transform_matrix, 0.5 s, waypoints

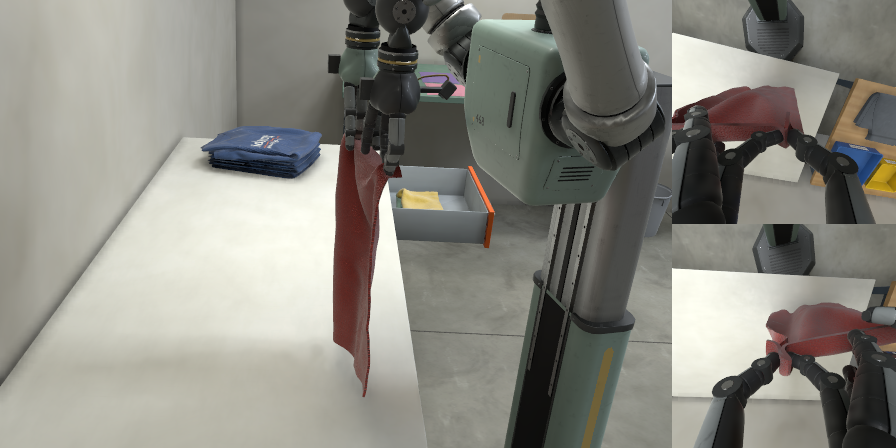R 357 -86 1271, 0 1 -100, 12 99 1, 2, tips 0 -12 146, 23 78 145, 0 8 147, -23 78 145. L 354 92 1270, 1 -1 -100, 10 99 -1, 1, tips 0 12 144, 23 -88 140, 0 -7 143, -23 -78 145. Base. Camera 686 1075 1625, -23 -88 -41, -97 23 5
right matrix: -0.993 0.120 -0.001 0.357 0.120 0.993 0.008 -0.086 0.002 0.008 -1.000 1.271; gripper: 0.002; thumb: 0.000 -0.012 0.146; index: 0.023 0.078 0.145; middle: 0.000 0.008 0.147; ring: -0.023 0.078 0.145
left matrix: -0.995 0.102 0.006 0.354 0.102 0.995 -0.009 0.092 -0.007 -0.008 -1.000 1.270; gripper: 0.001; thumb: 0.000 0.012 0.144; index: 0.023 -0.088 0.140; middle: 0.000 -0.007 0.143; ring: -0.023 -0.078 0.145
base: 0.000 0.000 0.000

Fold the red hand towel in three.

right matrix: -0.991 0.135 -0.012 0.348 0.135 0.991 0.001 -0.086 0.012 0.000 -1.000 1.285; gripper: 0.000; thumb: 0.000 0.017 0.129; middle: 0.000 -0.033 0.118
left matrix: -0.993 0.121 0.008 0.348 0.121 0.993 -0.003 0.093 -0.008 -0.002 -1.000 1.285; gripper: 0.000; thumb: 0.000 -0.012 0.131; index: 0.023 -0.088 0.141; middle: 0.000 0.024 0.124
